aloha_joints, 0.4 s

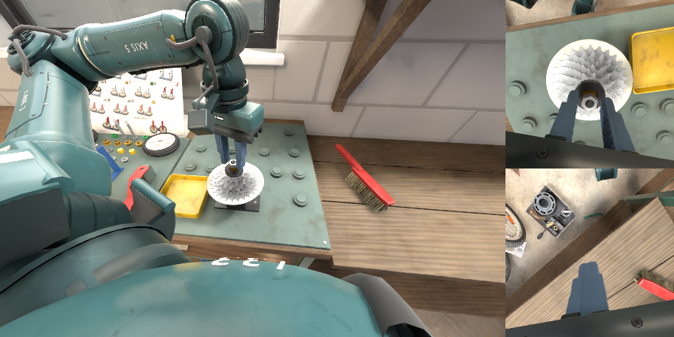R joints 134 62 -109 117 -63 99 -127, 361 -268 195, 0 0 -100, 0 100 0, 0. L joints 118 63 -90 134 -63 99 -101, 292 221 157, 0 0 -100, -10 99 0, 27. Torso joints 292. Base. Head 33 45. Camera 97 45 392, 59 39 -71, 55 -84 0
[2.064, 1.107, -1.578, 2.342, -1.105, 1.727, -1.769, 0.24, 2.339, 1.082, -1.901, 2.036, -1.100, 1.735, -2.211, 0.00, 0.292, 0.000, 0.000, 0.000, 0.580, 0.786]

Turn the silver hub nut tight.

[2.168, 1.084, -1.574, 2.238, -1.015, 1.801, -1.650, 0.41, 2.339, 1.082, -1.901, 2.036, -1.100, 1.735, -2.211, 0.00, 0.292, 0.000, 0.000, 0.000, 0.577, 0.786]
